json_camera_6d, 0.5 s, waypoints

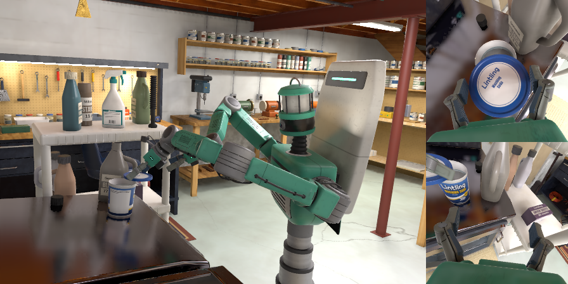R -193 101 1557, -90 43 4, -5 -19 98, 116. L -294 125 1375, -71 65 25, 23 -12 96, 105. Base. Camera 629, 5 -98 -20
{"right": {"position": [-0.193, 0.101, 1.557], "rotation": [-0.429, -0.882, -0.195, -0.050, -0.192, 0.980], "gripper": 0.116}, "left": {"position": [-0.294, 0.125, 1.375], "rotation": [-0.660, -0.748, 0.068, 0.234, -0.119, 0.965], "gripper": 0.105}, "base": [0.000, 0.000, 0.000]}

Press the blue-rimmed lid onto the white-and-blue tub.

{"right": {"position": [-0.193, 0.101, 1.556], "rotation": [-0.428, -0.882, -0.197, -0.050, -0.194, 0.980], "gripper": 0.116}, "left": {"position": [-0.293, 0.126, 1.375], "rotation": [-0.659, -0.749, 0.066, 0.235, -0.121, 0.965], "gripper": 0.096}, "base": [0.000, 0.000, 0.000]}
